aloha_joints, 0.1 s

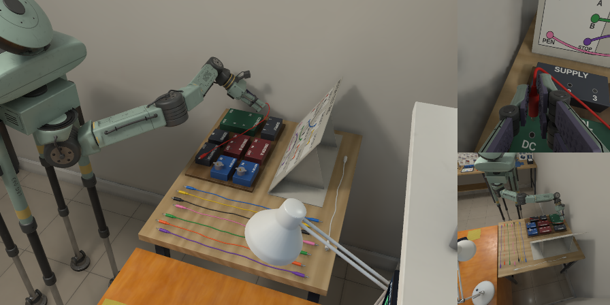R joints -46 101 -102 64 -128 81 89, 539 717 100, 71 34 -62, 45 -89 2, 11. Torso joints 580. Base. Camera 1273 -654 1059, -43 66 -61, 84 54 0
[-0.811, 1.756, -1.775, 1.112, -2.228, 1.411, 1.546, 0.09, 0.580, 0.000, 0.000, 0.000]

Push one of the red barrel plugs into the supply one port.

[-0.826, 1.754, -1.771, 1.009, -2.218, 1.389, 1.492, 0.00, 0.580, 0.000, 0.000, 0.000]
